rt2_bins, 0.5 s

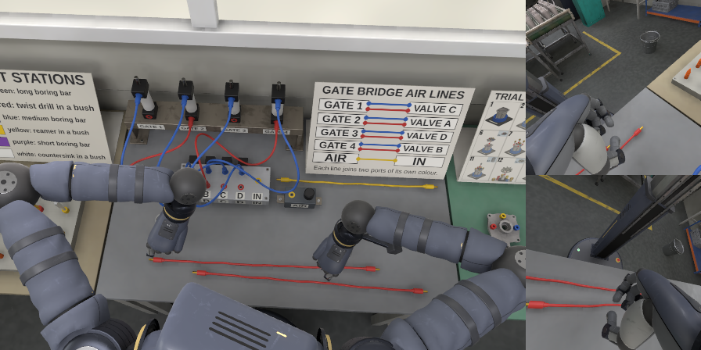R 325 -219 108, 26 -8 -96, -85 45 -27, 7, tips 18 32 107, 18 63 108, 6 44 74, -10 40 66, -21 39 60. L 336 210 220, 23 24 -94, 94 -29 16, 7, tips 18 -31 107, 18 -63 108, 6 -43 74, -10 -40 66, -21 -39 60. Base. Camera 82 -48 1191, 40 2 -92, 5 -100 0

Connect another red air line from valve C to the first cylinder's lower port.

0 126 99 107 98 164 159 237 128 128 128 128 128 128 128 128 128 128 128 128 128 128 128 107 134 54 142 140 160 237 128 128 128 128 128 128 128 128 128 128 128 128 128 128 128 128 128 128
